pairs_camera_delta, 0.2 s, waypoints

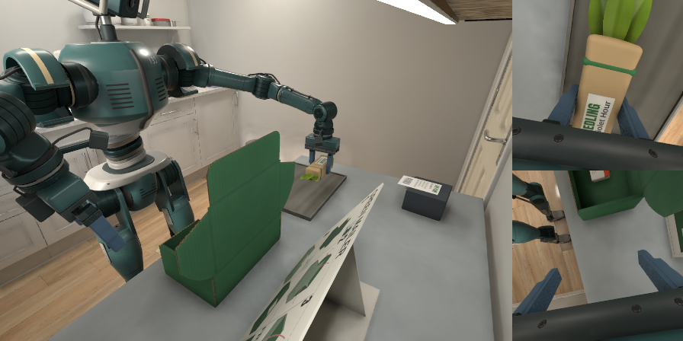R -267 98 453, 21 74 64, 81 24 -54, 110. L 233 -8 986, 2 90 44, -82 -23 52, 51. Base. Camera 517, -1 -89 -45

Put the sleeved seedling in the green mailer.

R: position x=+0 y=+0 z=+0 | L: position x=-25 y=-13 z=-30 rotation rx=+0.0 ry=-0.1 rz=+0.1 grip=-2 | base forward=+0 left=+0 turn_left=+0.0
